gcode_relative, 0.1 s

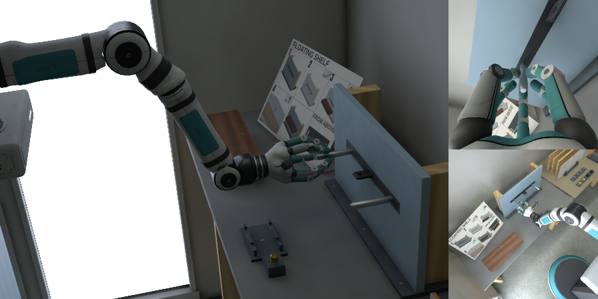R 861 33 170, 100 0 0, 0 47 -88, 27, tips 0 -21 147, 20 -6 147, 13 18 147, -12 17 146, -21 -6 147. Base. Camera 401 -1422 1002, 13 88 -46, 98 -19 -9

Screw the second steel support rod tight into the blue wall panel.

G91 G1 X0.0 Y0.0 Z0.0 A0.0 B0.0 C0.0 S24.4
M100 (thumb) 0.0 2.3 0.7
M100 (index) -1.9 -0.1 0.0
M100 (middle) -1.9 -1.9 0.0
M100 (ring) 0.0 -1.1 1.0
M100 (little) 2.6 0.4 0.7
